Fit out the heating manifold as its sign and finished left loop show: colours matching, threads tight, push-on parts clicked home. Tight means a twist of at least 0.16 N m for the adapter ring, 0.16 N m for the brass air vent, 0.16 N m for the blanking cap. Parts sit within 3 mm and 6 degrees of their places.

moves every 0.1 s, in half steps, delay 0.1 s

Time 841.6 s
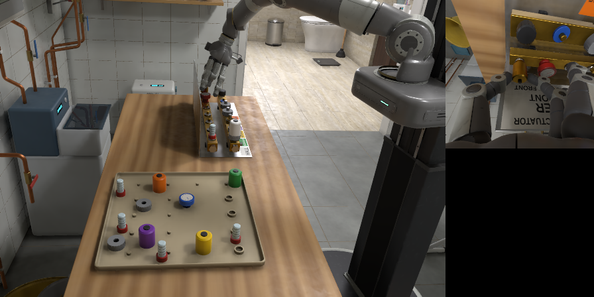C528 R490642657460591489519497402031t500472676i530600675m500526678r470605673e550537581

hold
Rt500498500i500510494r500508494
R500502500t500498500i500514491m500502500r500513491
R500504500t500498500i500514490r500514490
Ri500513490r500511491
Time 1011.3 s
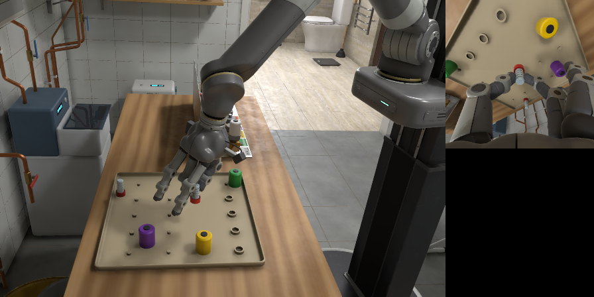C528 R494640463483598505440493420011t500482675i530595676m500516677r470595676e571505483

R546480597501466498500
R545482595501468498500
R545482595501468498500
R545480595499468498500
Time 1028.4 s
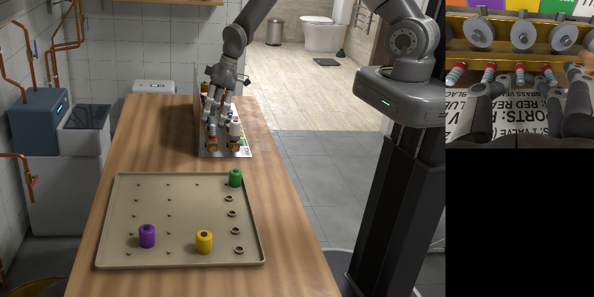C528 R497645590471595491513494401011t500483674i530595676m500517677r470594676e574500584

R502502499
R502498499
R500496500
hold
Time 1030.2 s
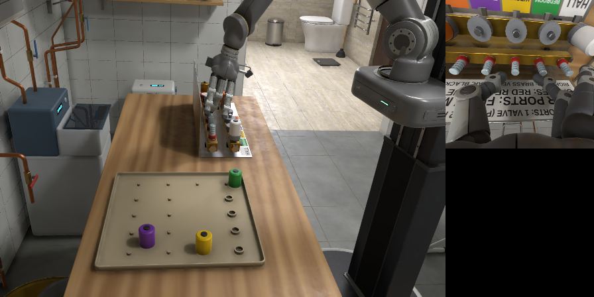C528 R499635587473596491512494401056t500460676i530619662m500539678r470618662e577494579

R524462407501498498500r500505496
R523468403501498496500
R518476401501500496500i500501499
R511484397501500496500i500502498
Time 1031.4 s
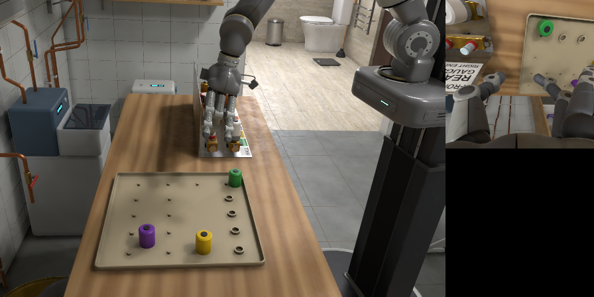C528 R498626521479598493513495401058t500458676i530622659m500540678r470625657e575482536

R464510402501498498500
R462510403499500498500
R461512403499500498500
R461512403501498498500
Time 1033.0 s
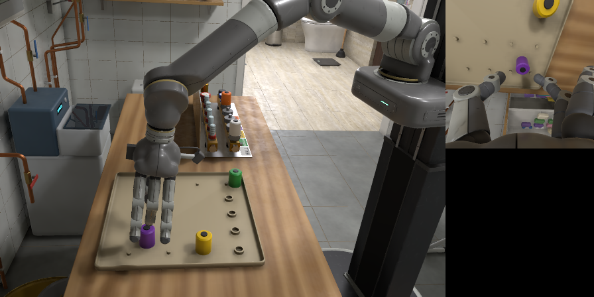C528 R467645440487599495515497401058t500458676i530622659m500540678r470625657e553530488

R494520495
R498506501
hold
hold
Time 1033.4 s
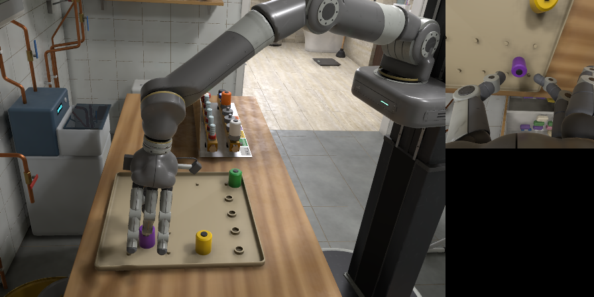C528 R466649439487599495515497401058t500458676i530622659m500540678r470625657e552536486

R500516500t500503500i500502498m500497500
R500532500t500505500m500495500
R500540500t500505500m500495500
R500534500t500505500i500503497m500495500
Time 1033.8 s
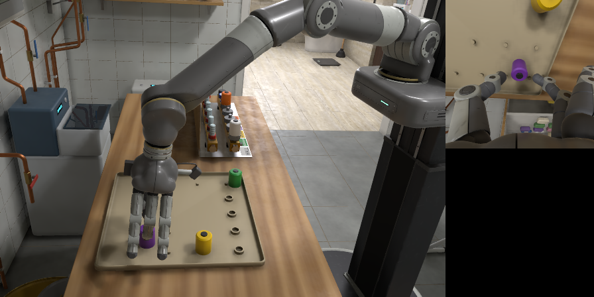C528 R466653439487599495515497401052t500461676i530621660m500537678r470625657e551538486

R500524500t500505500m500495500
R498514499t500505500m500495500
R500508500t500505500m500495500
Rt500505500m500495500
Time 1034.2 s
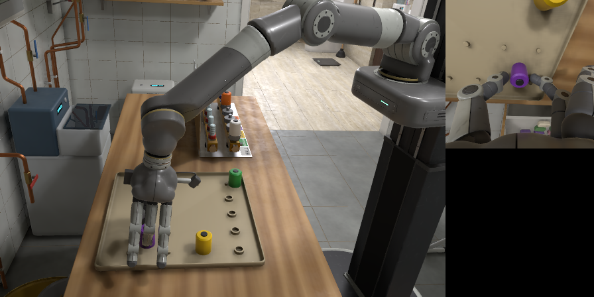C528 R466658439487599495515497401041t500466676i530621660m500531678r470625657e550542486

Rt500505500m500495500
Rt500505500m500495500
R500500500t500505499i500503497m500492498r500499501
Rt500514495i500500499m500478492r500495504
Rt500523491i500497503m500465484r500493506
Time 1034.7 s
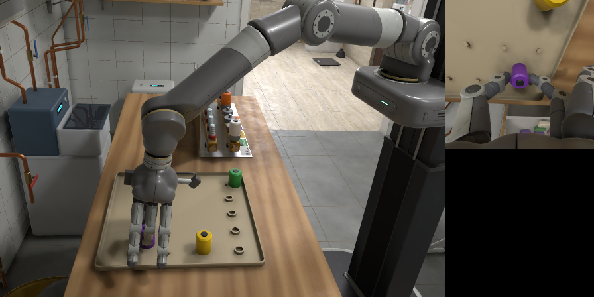C528 R466658439487599494515496401034t500470676i530621661m500528679r470625657e550542486

R500498500t500525489i500494505m500463482r500493506
R500494500t500526490i500494504m500462482r500492506
R500488500i500493505r500492506
R501478504i500495504r500492506
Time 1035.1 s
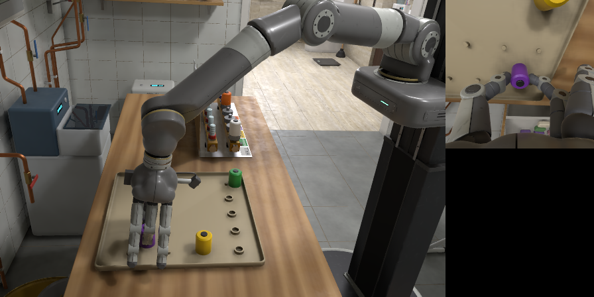C528 R466658439487599494515496401031t500472675i530614666m500526678r470616664e550542486

R507462515i500493504r500492505
R514450533i500496502
R525450561
R534460586i500505497r500495503
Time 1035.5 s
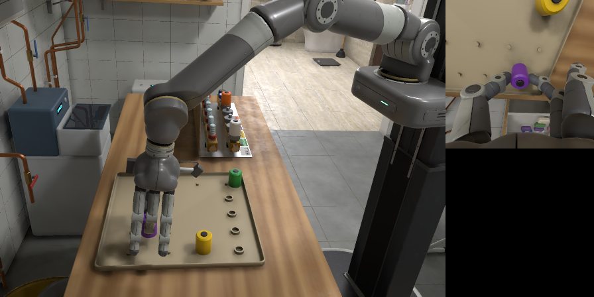C528 R467651442486599494515496401031t500472675i530603673m500526678r470606671e551533488

R538470597r500494503
R541474601e518424547
R541476601
R541478601r500496502
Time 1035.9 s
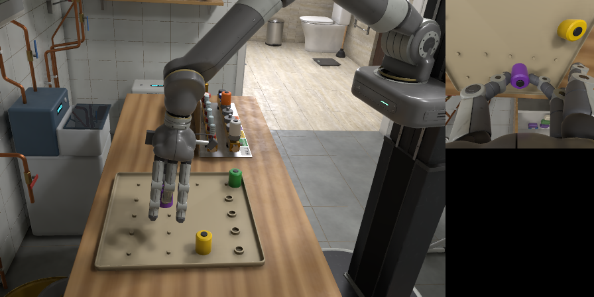C528 R475643462486599494515496401031t500472675i530607671m500526678r470600674e555513499

R541478601
R541476601
R540476599501494498500
R540478599501488498500
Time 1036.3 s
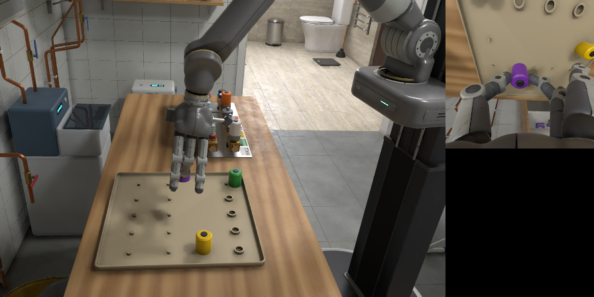C528 R484638485486599494515496401031t500472675i530608671m500526678r470597676e560500511

R539478601502486499500
R541476601500484500500
R541476601499484498500
R539476601501484498500
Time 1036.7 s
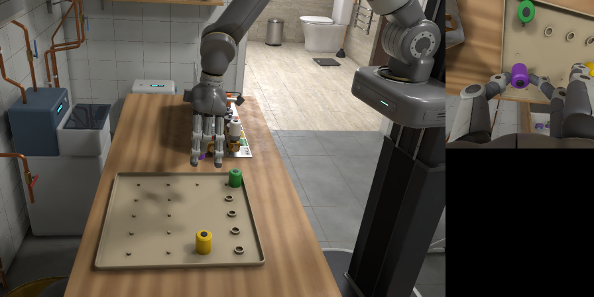C528 R493633506487599493525497403031t500472675i530608671m500526678r470596676e565490527

R538478599501484498500
R539478597499486498500
R539478601500486500500
R535482604500486500500
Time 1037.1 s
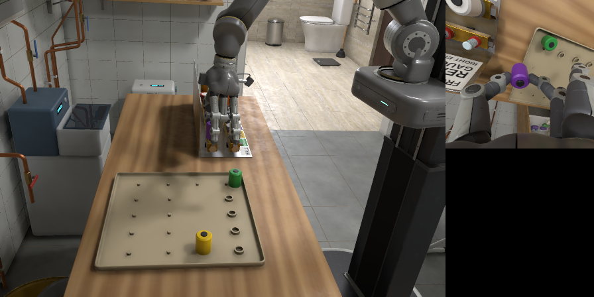C528 R501628528488599492537497407031t500472675i530608671m500526678r470596676e573484542

R529486604499484498500e528488552
R523488606499484498500e524494551
R520492607502486499500e521500556
R516496608502486499500e517506557
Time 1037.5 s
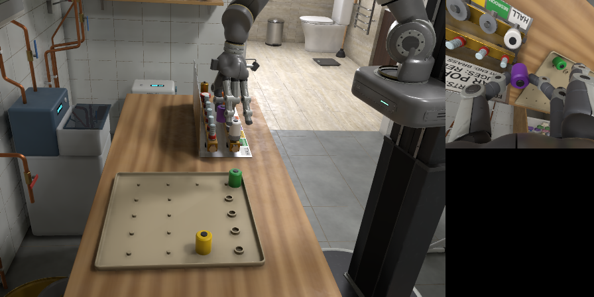C528 R508625551489599490548496412031t500472675i530608671m500526678r470596676e580481555

R511498607500484500500e513512557
R510500610500484500500
R510500610500486500500e515520564
R512502609500486500500e521526577
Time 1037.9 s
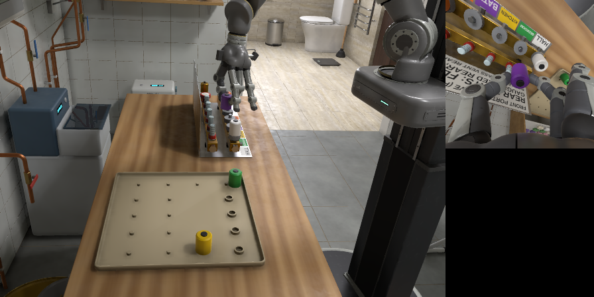C528 R511624575490599489558497419031t500472675i530608671m500526678r470596676e583483568

R510506610502484499500e528534588
R509512606502484499500e530544593
R507528588500486500500e523550585
R507544565500490500500e516554573
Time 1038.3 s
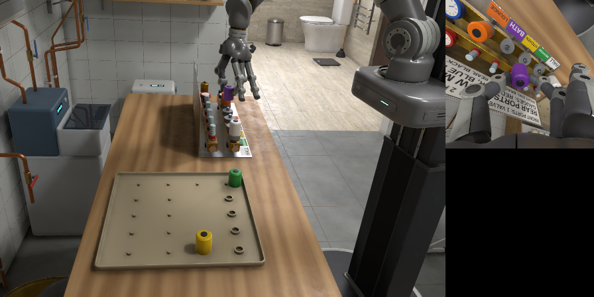C528 R513626599492599488567496426031t500472675i530608671m500526678r470596676e589491587

R502546535500492500500e508546554
R500536513501494502500e505534536
R500520500e503516516
R501506498e501504504
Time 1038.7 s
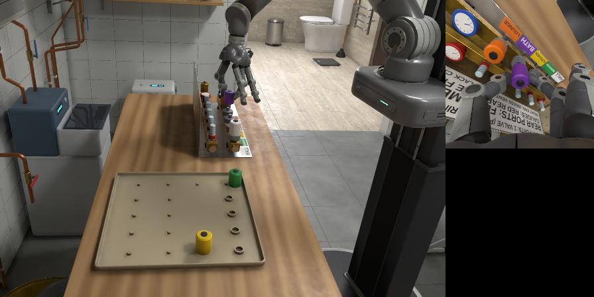C528 R514635609493599487572496431031t500472675i530608671m500526678r470596676e591501600

Re500498500
hold
R500500500
R499504498
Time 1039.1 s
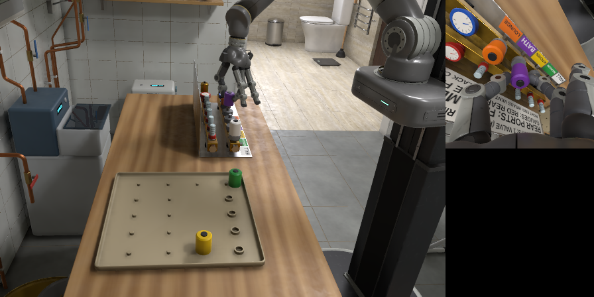C528 R514636609493599487573497431031t500472675i530608671m500526678r470596676e591502600

R498508499
R498510501499500498500e497512509
R499510502e499514511
R498510501e501512510
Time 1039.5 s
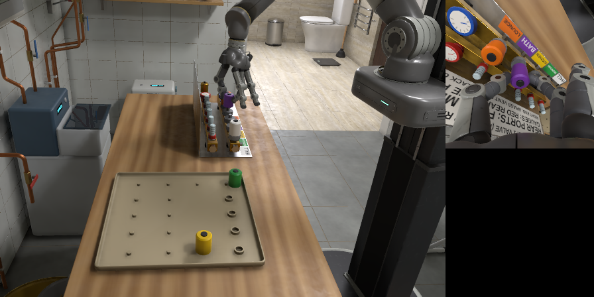C528 R514637608493599487572496431031t500472675i530608671m500526678r470596676e591503601

R499512498e500512508
R500510500e500510508
R500510500e500508506
R500510500
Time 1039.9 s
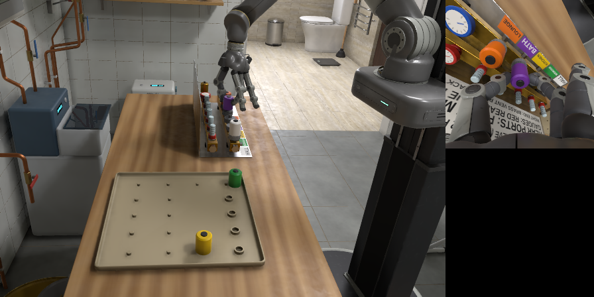C528 R513640609494599487572496431031t500472675i530608671m500526678r470596676e591506603

R499508498
hold
hold
R500512500t500526489m500459480r500499500
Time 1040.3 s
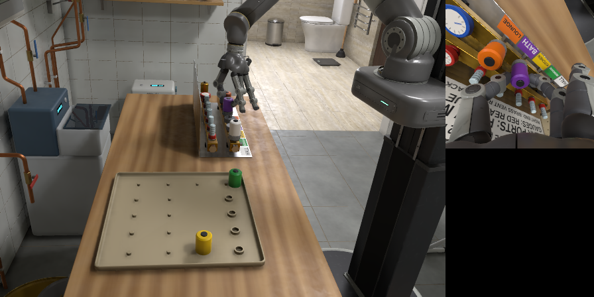C528 R513641609494599487572496431031t500472675i530608671m500526678r470596676e590507604

R500524500t500527489m500457479
R502530499t500527489r500499500
R502536499t500527489
R502536499
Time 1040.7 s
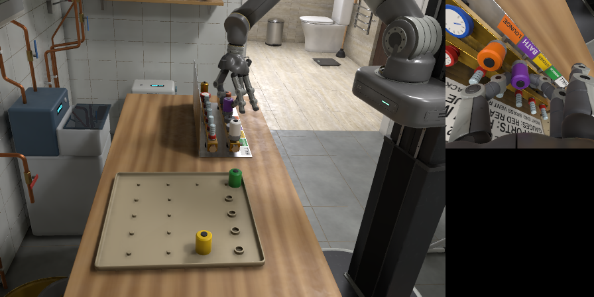C528 R513642609493599487572496431030t500473674i530608671m500527677r470595676e590507604

hold
R501524498
R501510498
R501502498
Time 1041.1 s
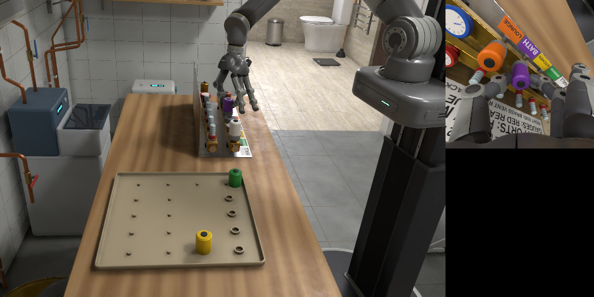C528 R513642609493599487572496431030t500474674i530608671m500527676r470595676e590508604

R501496498
R501494498
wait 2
Rt500515495m500477492
R500494500t500501500m500499500
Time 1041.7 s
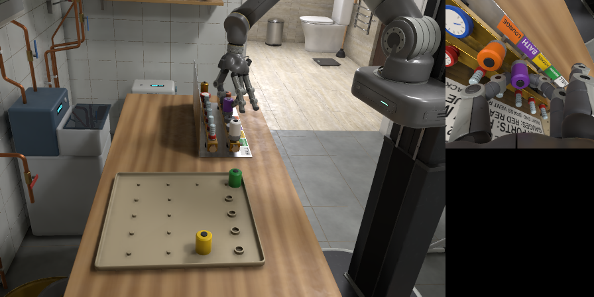C528 R514642609494599487572496431030t500473675i530608671m500526677r470595676e590507604

Rt500499500m500501500
Rt500498500m500502500
Rt500497499m500503499
Rt500497499
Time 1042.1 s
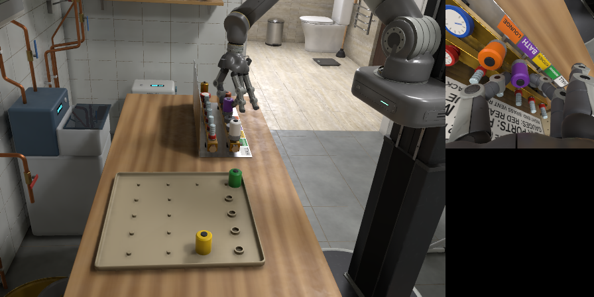C528 R513641609493599487572496431036t500470676i530608671m500529678r470595676e590506604

hold
R500498500t500493500i500508495m500506500r500514493
R500488500t500491501i500511492m500509501r500517491
R502474493t500492501i500509493r500517490
